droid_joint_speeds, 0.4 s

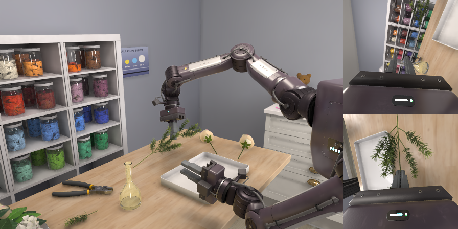R joints -3 118 -27 74 -63 60 58, 362 -600 118, 16 41 -90, 38 -87 -33, 1. L joints 93 -6 -138 88 55 -29 -174, 469 -279 146, 40 -91 15, -4 -18 -98, 20. Torso joints 736. Camera 812 386 532, -39 -88 -28, -91 42 -2

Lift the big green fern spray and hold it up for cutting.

[-0.38, 0.30, 0.31, 0.21, -0.16, 0.62, -0.03, 1.00, 0.00, 0.00, 0.00, 0.00, 0.00, 0.00, 0.00, 0.82, 0.000]
